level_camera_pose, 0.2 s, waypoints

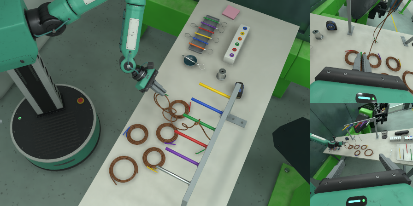R -569 1162 460, 90 44 8, 0 20 -98, 110. L 14 1423 782, 72 59 -36, -44 0 -90, 6. Camera 2454, -1 89 46, 100 1 0
R358791365590544508500520402110 L503856445572559464456500410006

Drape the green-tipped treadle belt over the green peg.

L511850437573557462454500411000
